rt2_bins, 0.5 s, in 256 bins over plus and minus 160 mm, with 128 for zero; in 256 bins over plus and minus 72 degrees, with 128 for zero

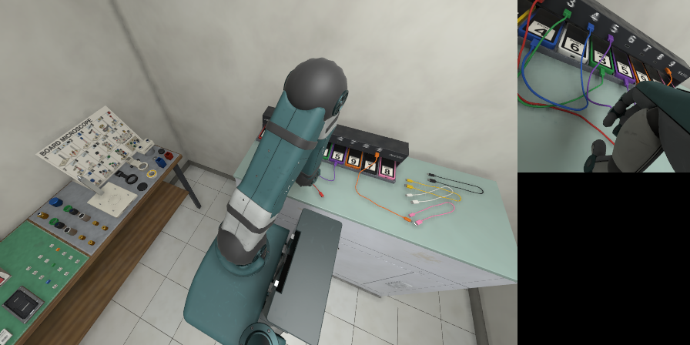R -36 -405 53, 12 -6 -99, -43 -90 0, 12, tips 17 28 106, 17 67 108, 7 43 74. Base. Head -66 55. Camera -34 107 784, 24 -52 -82, -91 -41 0

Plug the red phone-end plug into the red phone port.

0 128 128 128 128 128 128 222 128 128 128 128 128 128 128 128 128 124 128 122 128 128
